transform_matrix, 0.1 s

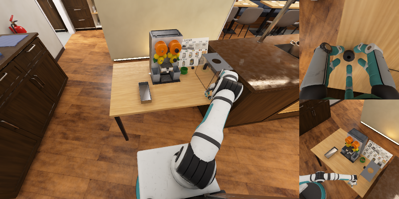R 591 -483 32, 0 1 -100, 81 -59 0, 52, tips 0 -34 147, 32 -11 147, 20 27 146, -20 28 147, -33 -11 147. Base. Head -9 52. Camera 17 173 823, 61 -9 -78, -15 -99 0
matrix: 0.593 0.806 -0.001 0.591 0.806 -0.592 0.005 -0.483 0.004 -0.004 -1.000 0.032; gripper: 0.052; thumb: 0.000 -0.034 0.147; index: 0.032 -0.011 0.147; middle: 0.020 0.027 0.146; ring: -0.020 0.028 0.147; little: -0.033 -0.011 0.147
base: 0.000 0.000 0.000
head: -0.150 0.900

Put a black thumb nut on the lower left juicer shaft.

matrix: 0.592 0.806 0.002 0.591 0.806 -0.592 0.003 -0.483 0.004 0.000 -1.000 0.021; thumb: 0.000 -0.034 0.146; middle: 0.020 0.027 0.147
